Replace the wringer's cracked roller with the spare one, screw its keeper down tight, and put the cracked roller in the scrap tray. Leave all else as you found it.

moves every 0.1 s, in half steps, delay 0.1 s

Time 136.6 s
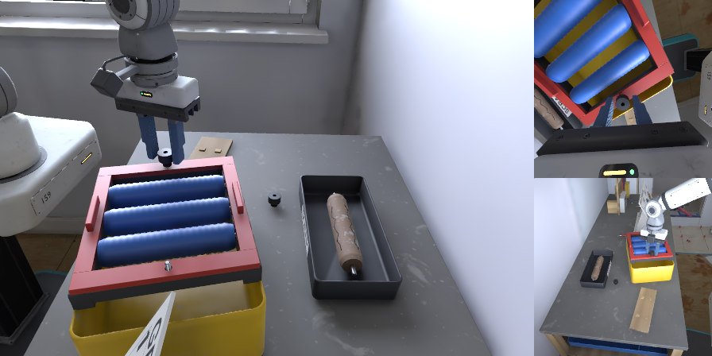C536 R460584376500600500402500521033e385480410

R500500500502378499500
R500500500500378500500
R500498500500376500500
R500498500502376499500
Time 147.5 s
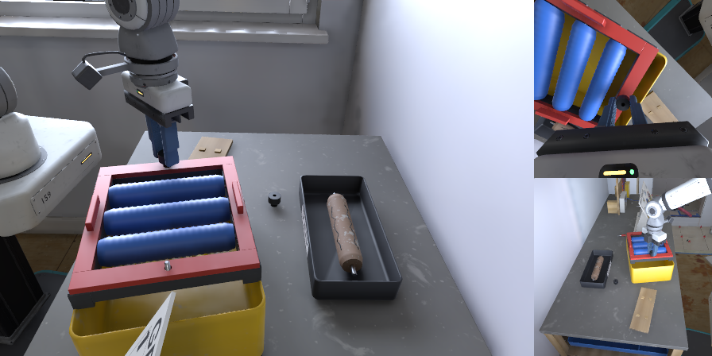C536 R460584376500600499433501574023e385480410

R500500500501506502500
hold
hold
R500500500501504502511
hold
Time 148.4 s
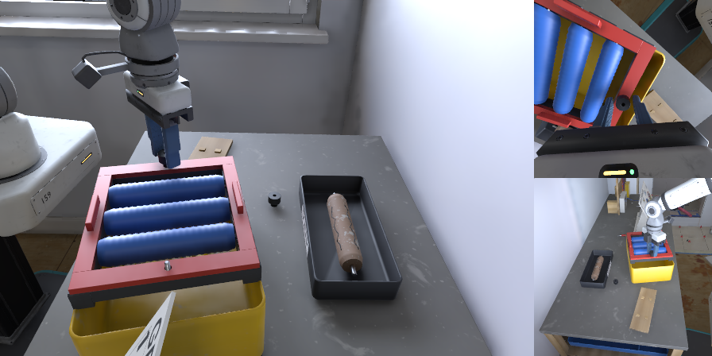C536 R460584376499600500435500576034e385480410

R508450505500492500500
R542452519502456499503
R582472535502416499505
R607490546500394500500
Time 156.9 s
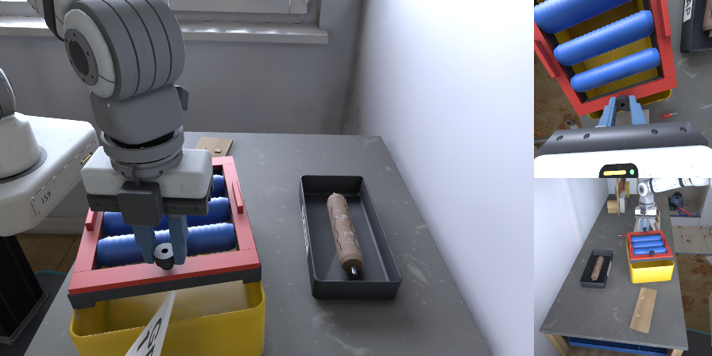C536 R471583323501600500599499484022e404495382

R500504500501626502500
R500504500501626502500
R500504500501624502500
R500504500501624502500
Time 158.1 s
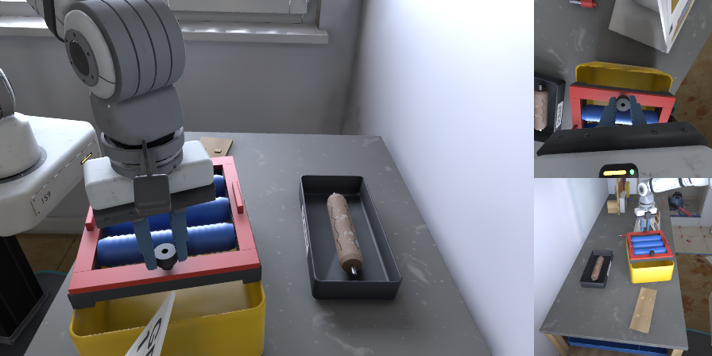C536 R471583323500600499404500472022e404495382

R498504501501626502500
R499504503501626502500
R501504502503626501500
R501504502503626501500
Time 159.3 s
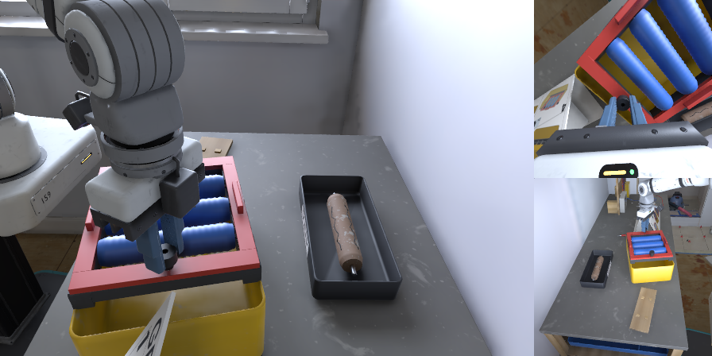C536 R471583323500600499547500588022e404495382

R500504500502502499511
hold
R500502500
R500498500500500500500
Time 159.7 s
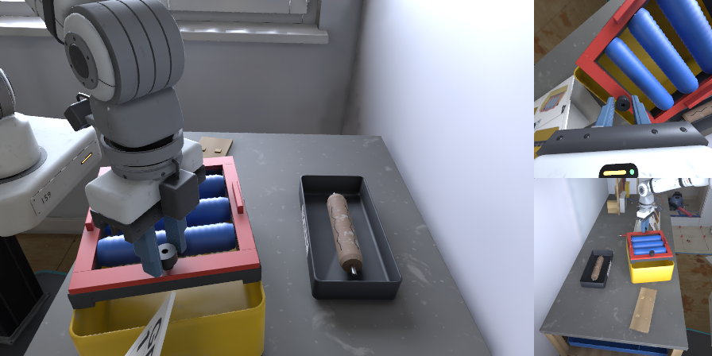C536 R471584323500600500548500588033e404495382

R500498500500492500500
R500500500500450500500
R500500500500406500500
R500500500500382500500
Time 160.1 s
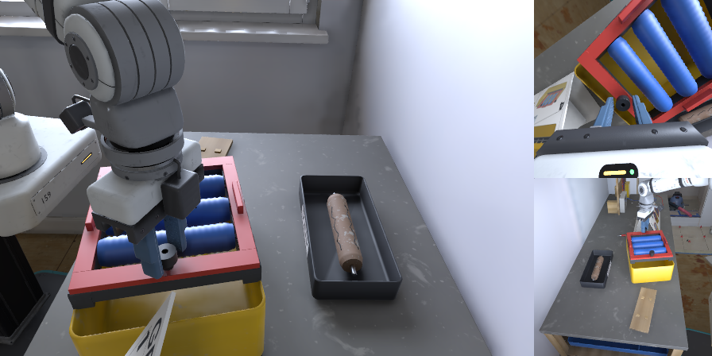C536 R471584323500600500535500594033e404495382

R500500500500378500500
R500498500502378499500
R500498500502378499500
R500500500502378499500
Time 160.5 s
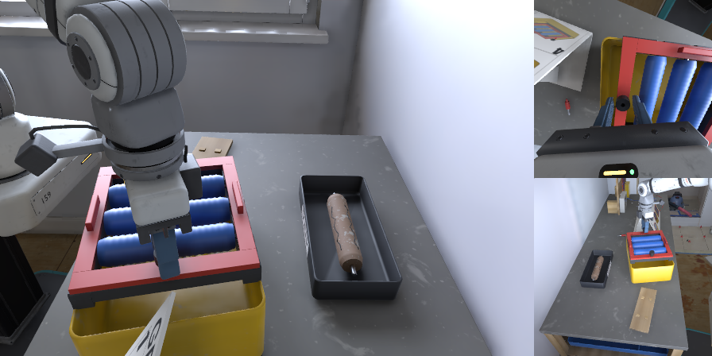C536 R471584323500600500451500587033e404495382

R500500500499376498500
R500500500499376498500
R500498500500378500500
R500500500500378500500
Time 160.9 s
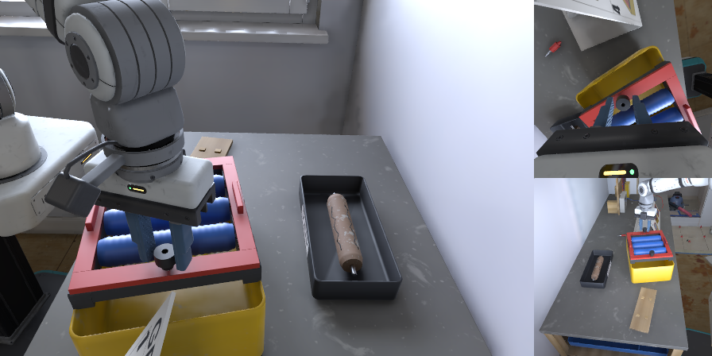C536 R471584323500600500401500517033e404495382

R500500500502378499500
R498500501502378499500
R500500500500378500500
R500500500500378500500
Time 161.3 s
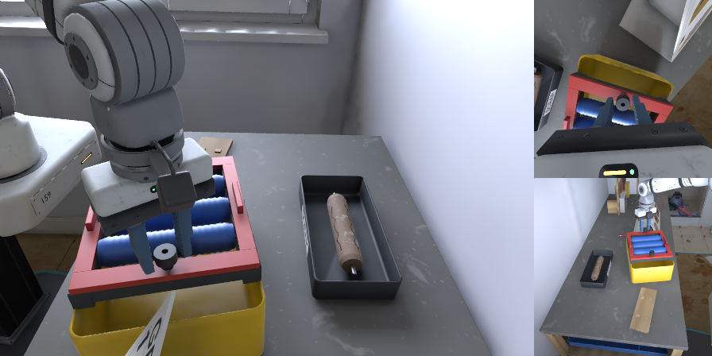C536 R471584323500600500424501435033e404495382

R500498500500378500500
R500498500499378498500
R500498500501376497500
R500500500502376499500
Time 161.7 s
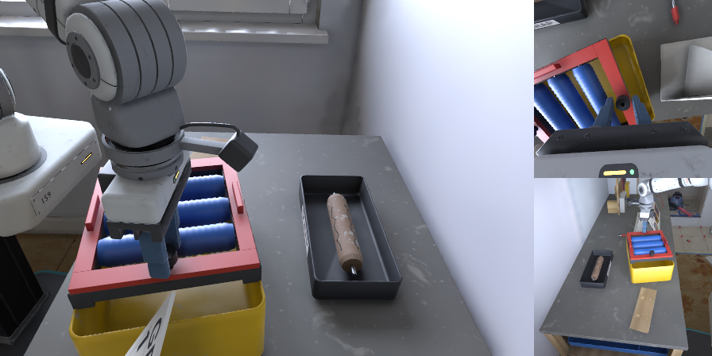C536 R471584323500600500491500400033e404495382

R500500500500378500500
R500500500499378498500
R500498500499378498500
R499500498500378500500
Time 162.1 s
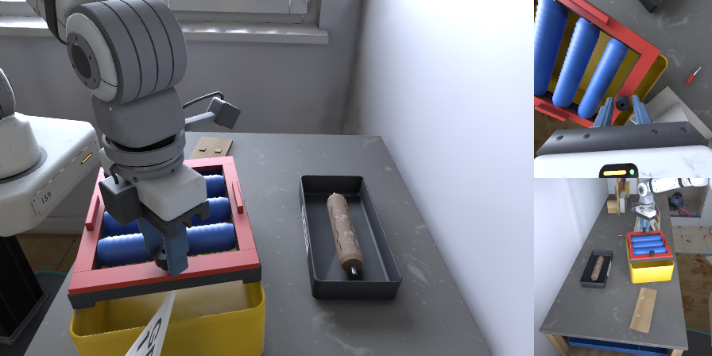C536 R471584323500600500579500439033e404495382

R500500500500386500467
R501500502500426500500
hold
hold
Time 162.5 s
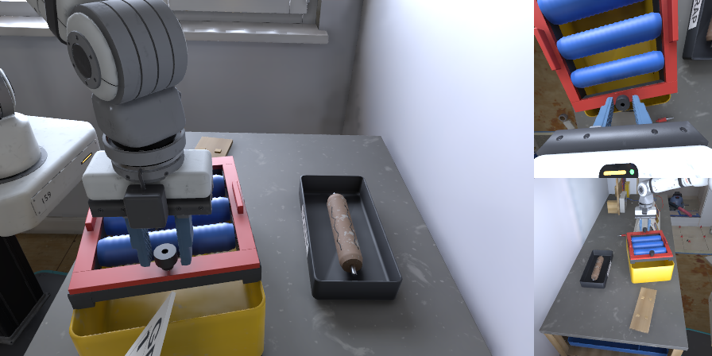C536 R471584323500600500600500509030e404495382

hold
hold
R500500500500508500500
R500500500500548500500
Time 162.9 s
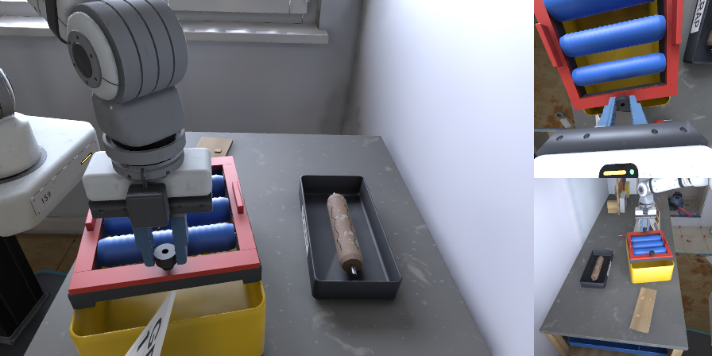C536 R471584323500600500599500511023e404495382

R500500500500594500500
R500500500500618500500
R500500500500622500500
R500500500500622500500
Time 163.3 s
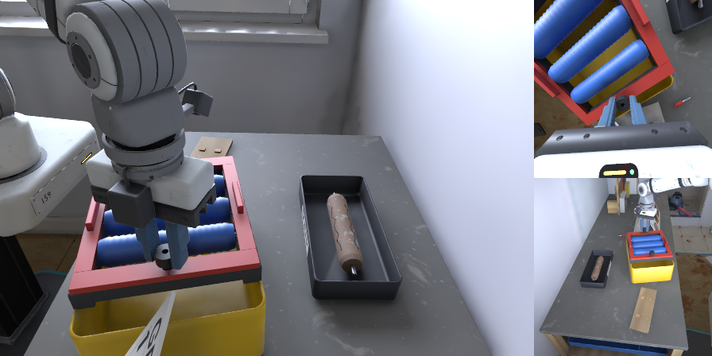C536 R471584323500600500590500457023e404495382

R500500500499622503500
R500500500499622503500
R500500500499622503500
R498500501501624502500
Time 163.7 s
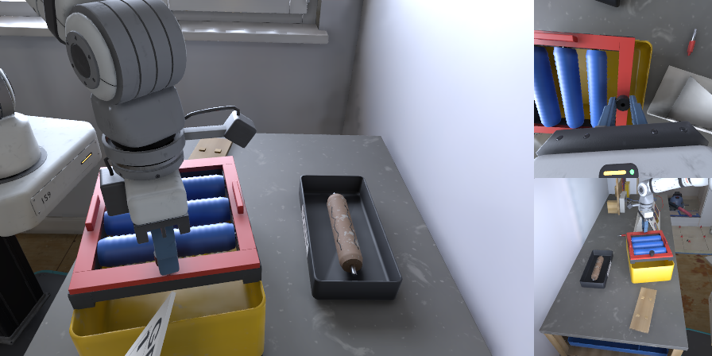C536 R471584323500600500524500403023e404495382

R498500501501624502500
R498500501499622503500
R498500501501622502500
R498500501501622502500
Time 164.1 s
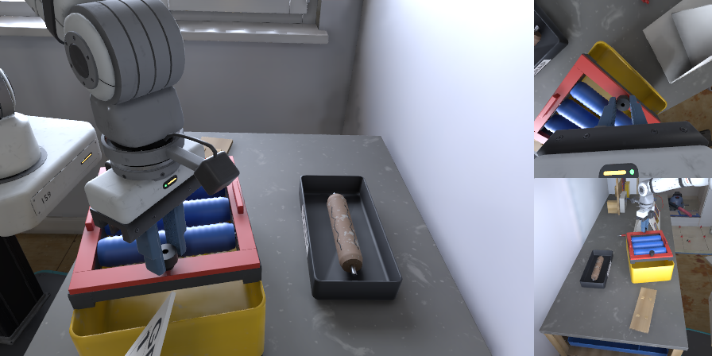C536 R471584323501600500440500420023e404495382

R498500501501622502500
R499500503501622502500
R499500503502624503500
R499500503501624502500
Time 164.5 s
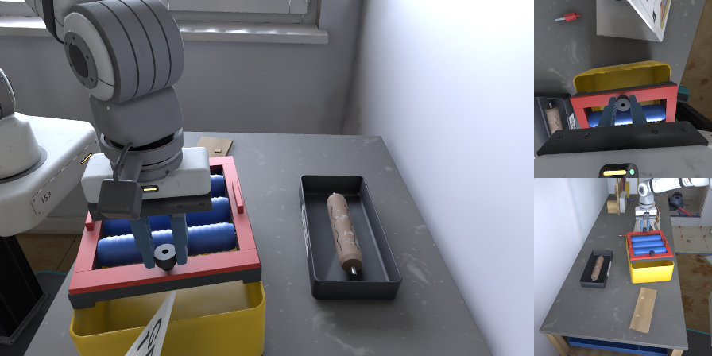C536 R471584323501600499400501496023e404495382

R501500502501622502500
R501500502503622501500
R501500502503622501500
R501500502503622501500
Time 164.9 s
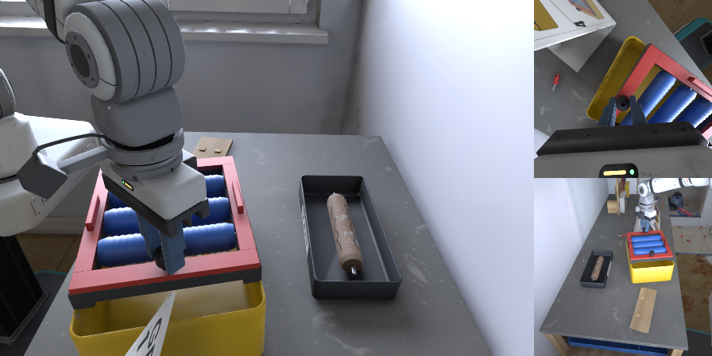C536 R471584323501600499434501575023e404495382

R501500502503624501500
R501500502503624501500
R501500502503614501500
R500500500503574501500
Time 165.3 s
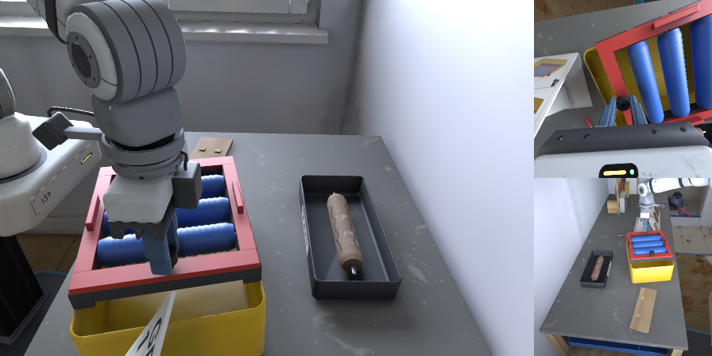C536 R471584323500600499517501599023e404495382

hold
hold
R500500500502500499500
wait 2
R500500500502500499510
hold
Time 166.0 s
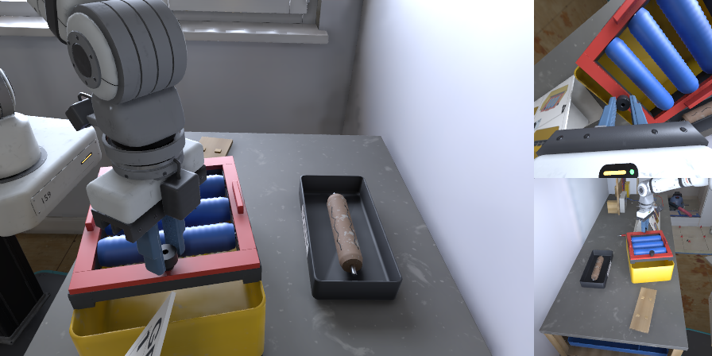C536 R471584323500600499547501588023e404495382

hold
hold
R500500500502492499500
R500500500500450500500
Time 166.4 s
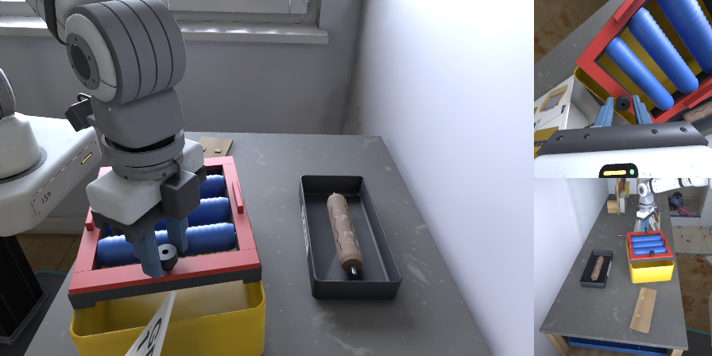C536 R471584323500600500547500588033e404495382

R500500500500406500500
R501498502500382500500
R500498500502378499500
R500500500502378499500
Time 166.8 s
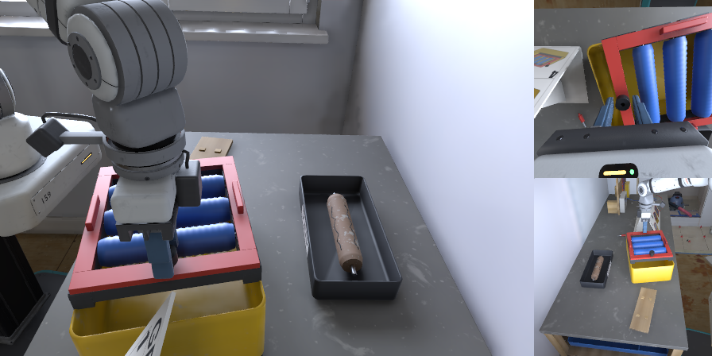C536 R471584323500600500482500598033e404495382

R500500500502378499500
R500500500499378498500
R500500500499378498500
R500500500500378500500
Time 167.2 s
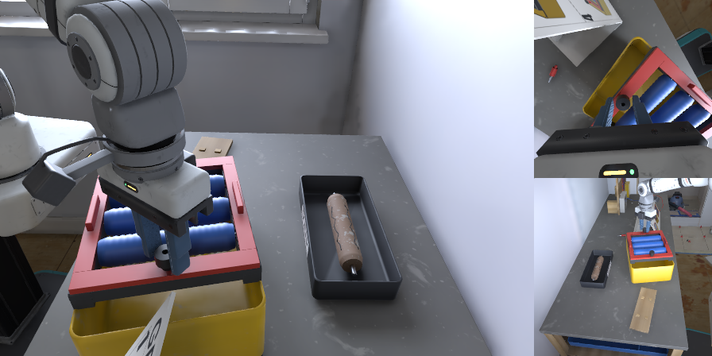C536 R471584323500600500419500558033e404495382

R500500500502376499500
R500500500502376499500
R497498499500378500500
R500498500500378500500
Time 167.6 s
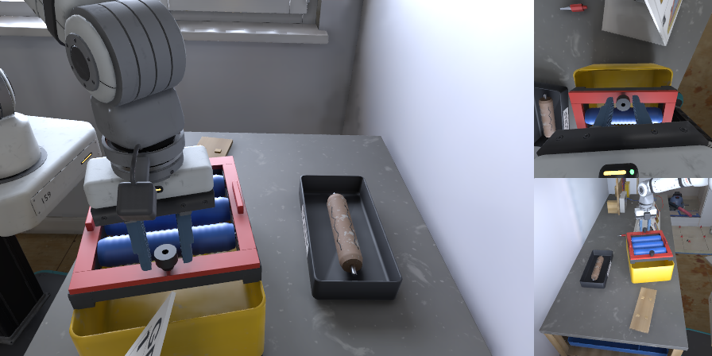C536 R471584323500600500407500463033e404495382

R500500500500378500500
R500500500500378500500
R500500500502378499500
R500498500502378499500
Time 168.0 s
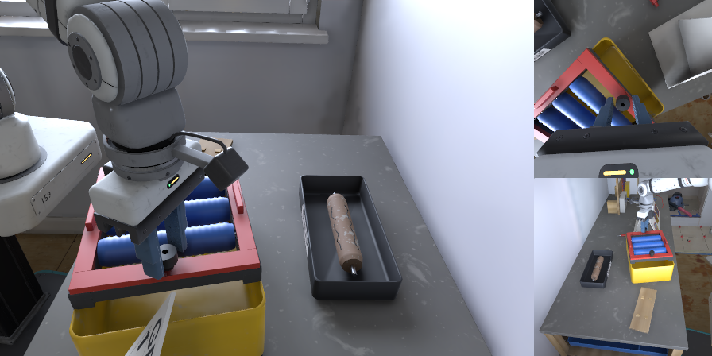C536 R471584323500600500470500405033e404496382

R500500500499378498500
R500500500499376498500
R498500501500376500500
R500500500502378499500
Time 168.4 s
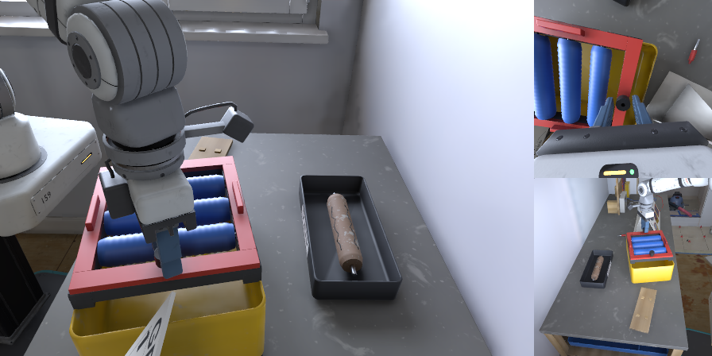C536 R471584323500600500555500417033e404495382

R500500500502378499500
R500498500499378498500
R500500500499386498467
R500500500500426500500
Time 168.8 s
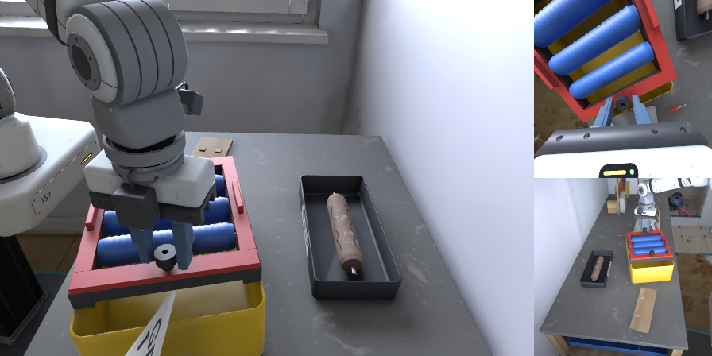C536 R471584323500600500599500489033e404496382

hold
R500500500500496500500
R498498501
hold
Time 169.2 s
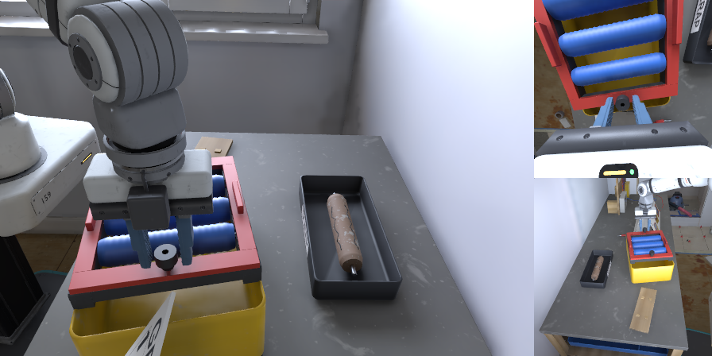C536 R471584323500600500599500511033e404496382

hold
R500500500
R500500500500508500500
R500500500500548500500
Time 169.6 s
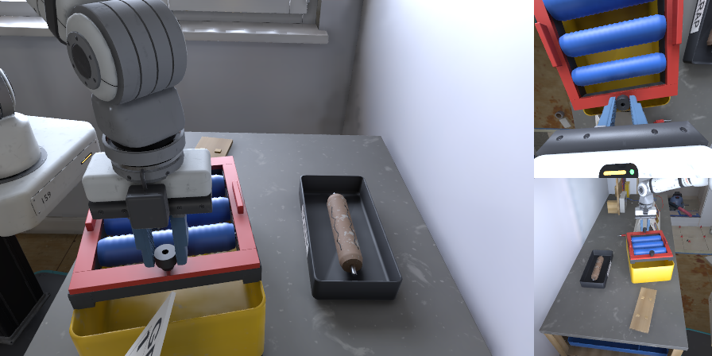C536 R471584323500600500599500511024e404495382

R500500500500594500500
R500500500500618500500
R500500500500622500500
R500500500501622502500
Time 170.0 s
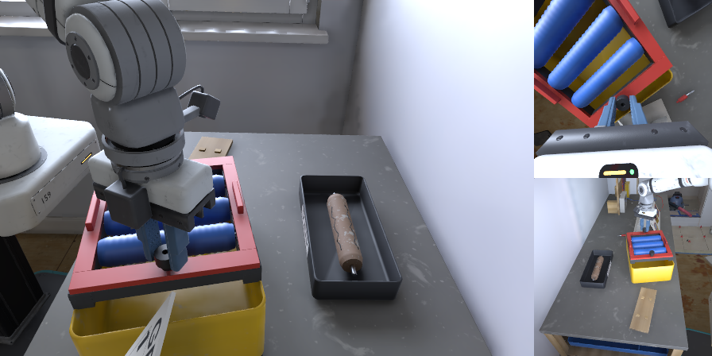C536 R471584323500600500590500457024e404495382

R500500500501622502500
R500500500499622503500
R500500500501624502500
R500500500501624502500
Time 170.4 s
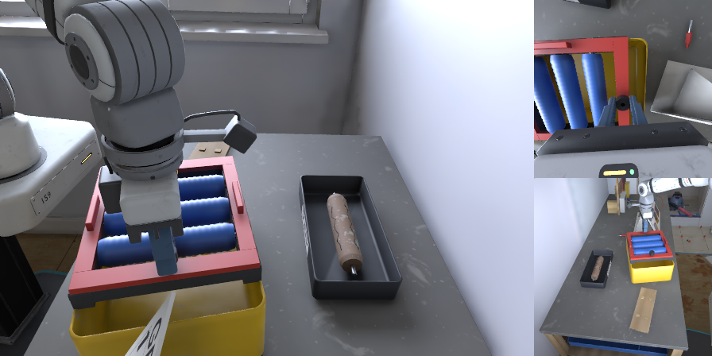C536 R471584323501600500513500401024e404495382

R498500501501622502500
R498500501501622502500
R498500501502622503500
R498500501502622503500
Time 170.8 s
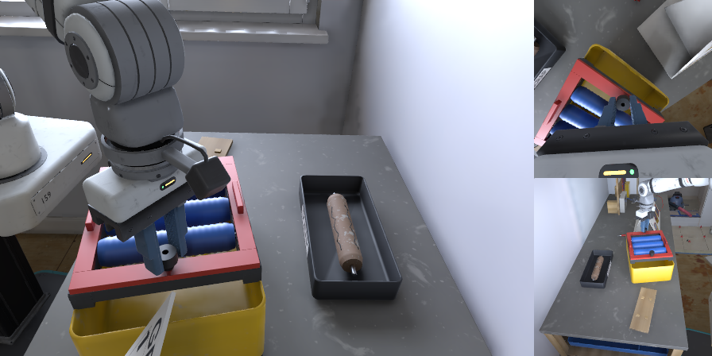C536 R471584323501600499431500427024e404495382

R498500501501622502500
R498500501501624502500
R500500500501624502500
R501500502503622501500
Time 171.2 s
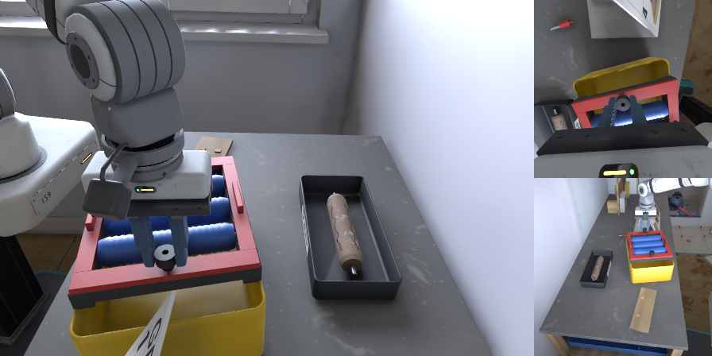C536 R471584323501600499400501508024e404495382

R501500502503622501500
R501500502503622501500
R501500502503622501500
R501500502503624501500
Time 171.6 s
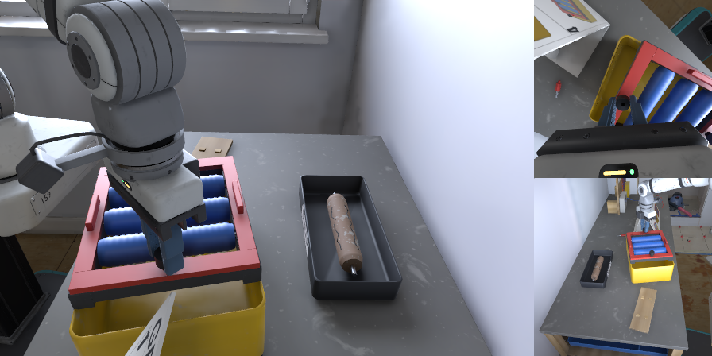C536 R471584323500600499434501575024e404495382

R501500502503624501500
R501500502503622501500
R500500500503614501500
R500500500502574499500
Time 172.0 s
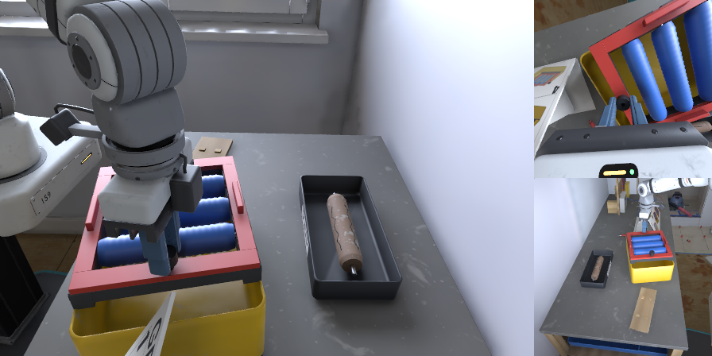C536 R471584323500600499527501596024e404495382

hold
hold
R500500500502500499500
R500500500502500499510
hold
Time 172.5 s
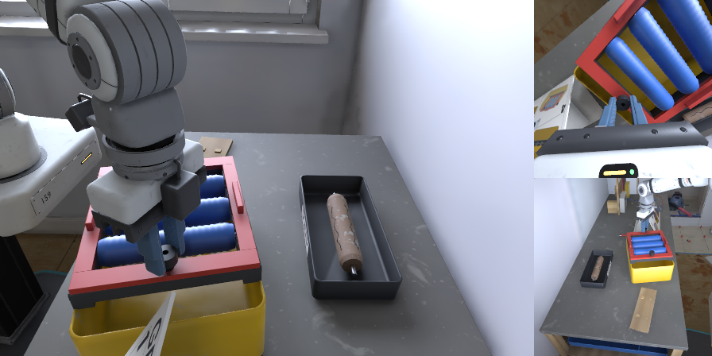C536 R471584323500600499547501588024e404495382

hold
hold
R500500500500492500500
R500500500500452500500
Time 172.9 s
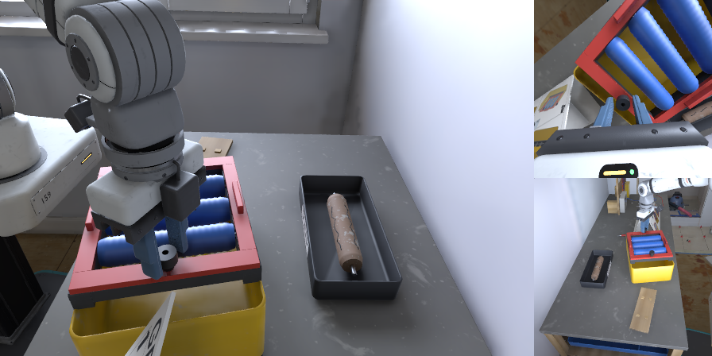C536 R471584323500600500547500588034e404495382

R500500500500406500500
R500498500500382500500
R500498500502378499500
R500500500502378499500
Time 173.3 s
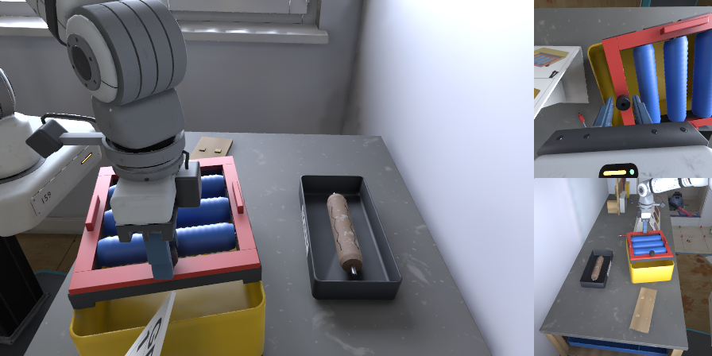C536 R471584323500600500482500598034e404495382

R500500500500378500500
R500500500500378500500
R501498502502378499500
R500500500502378499500
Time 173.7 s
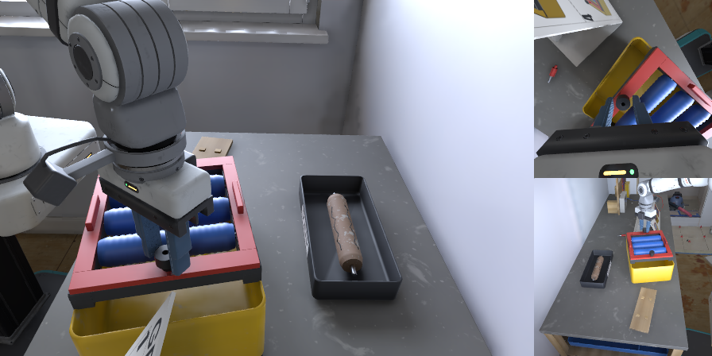C536 R471584323500600500413500549034e404496382

R500500500499376498500
R498500501499376498500
R498498501500378500500
R499498498502378499500
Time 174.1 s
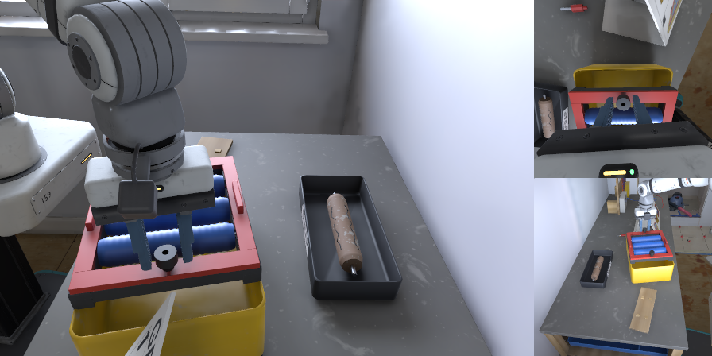C536 R471584323500600500404500473034e404495382

R500500500502378499500
R500500500500378500500
R500500500500378500500
R500500500500378500500
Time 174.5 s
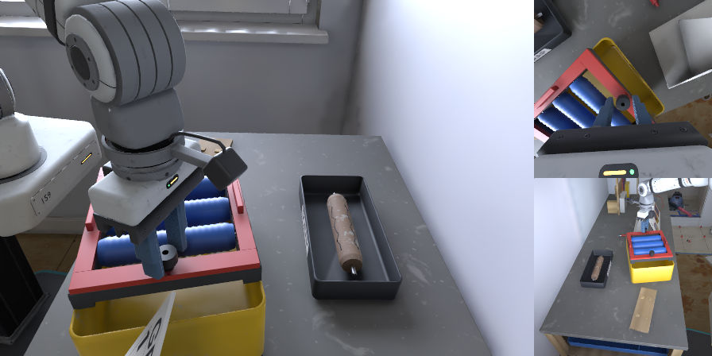C536 R471584323500600500459500409034e404495382

R500500500500378500500
R500498500499378498500
R500498500501378497500
R500500500502376499500
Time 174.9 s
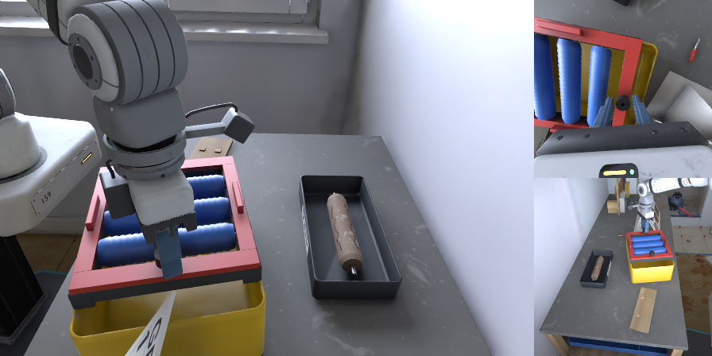C536 R471584323500600500555500416034e404496382

R500500500500376500500
R500500500499378498500
R498498501499386498466
R498498501500426500500
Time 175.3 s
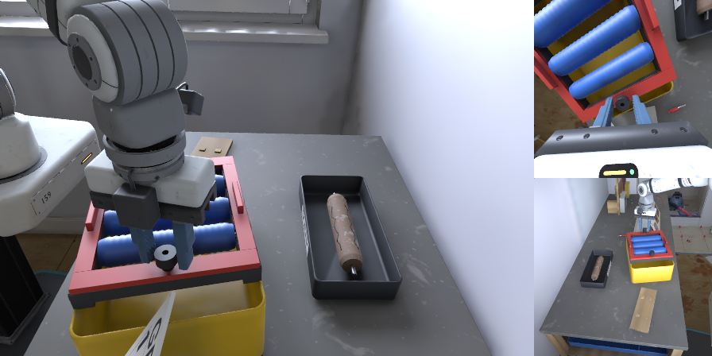C536 R471584323500600500599500489034e404495382

R500500500
hold
R500500500500508500500
R500500500500550500500
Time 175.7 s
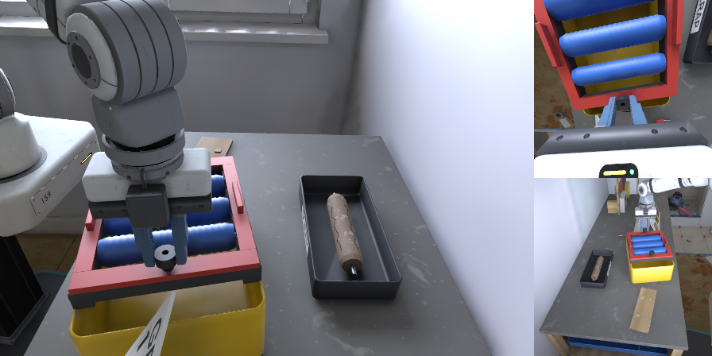C536 R471584323500600500599500511023e404495382

R500500500500594500500
R500500500500618500500
R500500500501622502500
R500500500501622502500
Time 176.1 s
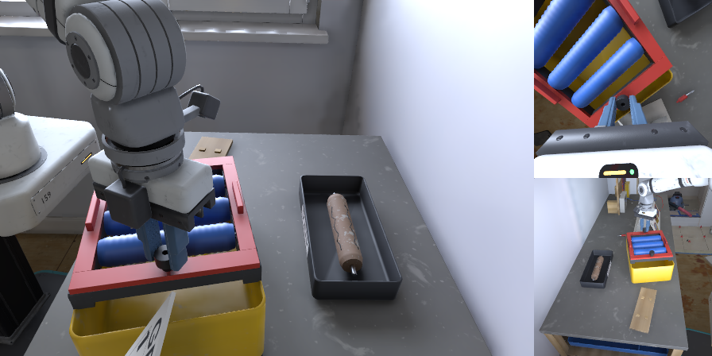C536 R471584323500600500590500457023e404495382

R500500500501622502500
R500500500501622502500
R500500500501622502500
R498500501501624502500
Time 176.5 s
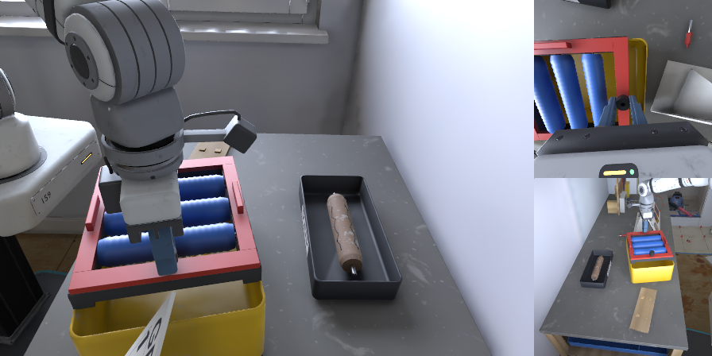C536 R471584323501600500513500401023e404495382

R498500501501624502500
R498500501501622502500
R498500501501622502500
R498500501501622502500
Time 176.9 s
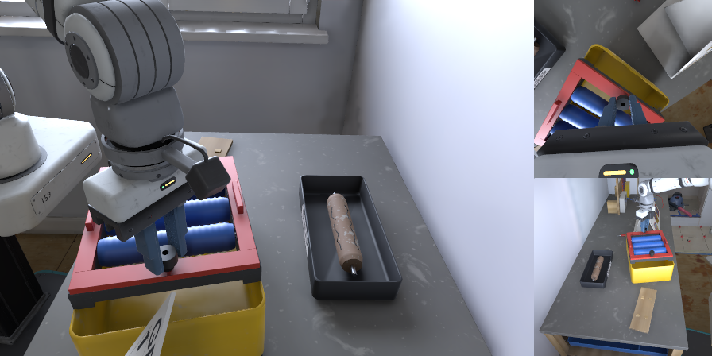C536 R471584323501600499431500427023e404495382

R498500501501622502500
R499500503503622501500
R499500503503624501500
R501500502503624501500
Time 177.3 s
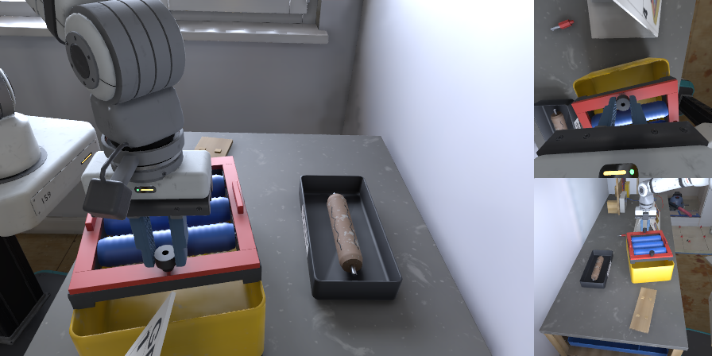C536 R471584323501600499400501496023e404495382

R501500502503622501500
R501500502503622501500
R501500502503622501500
R501500502503622501500
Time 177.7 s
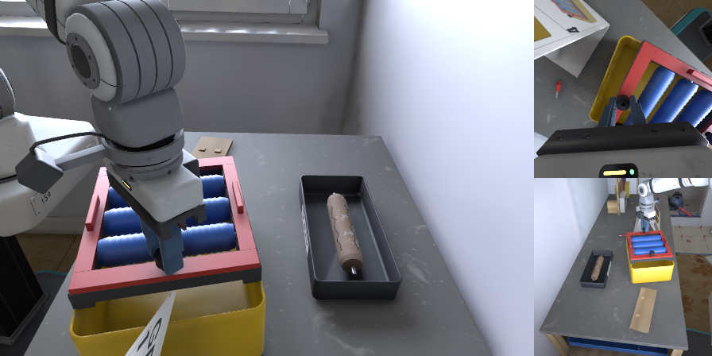C536 R471584323500600499443501582023e404495382

R501500502503624501500
R501500502503624501500
R501500502503614501500
R501500502503572501500
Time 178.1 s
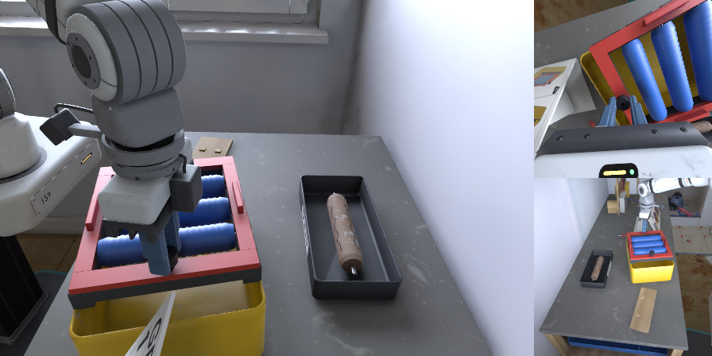C536 R471584323500600499527501596023e404495382

R500500500502528499500
R500500500502506499500
hold
hold
